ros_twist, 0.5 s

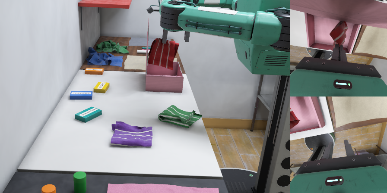R 324 -433 192, 0 0 -100, -1 -100 0, 36. L 456 -267 213, 7 0 -100, 1 -100 0, 3. Base. Camera 551 1363 570, -1 -93 -38, -100 -1 4

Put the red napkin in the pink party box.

right_twist: {linear: {x: 0.000, y: 0.000, z: 0.000}, angular: {x: 0.00, y: 0.00, z: 0.00}}
right_gripper: {position: 0.036}
left_twist: {linear: {x: 0.000, y: -0.020, z: -0.116}, angular: {x: 0.00, y: 0.00, z: 0.00}}
left_gripper: {position: 0.001}
cmd_vel: {linear: {x: 0.000, y: 0.000}, angular: {z: 0.000}}
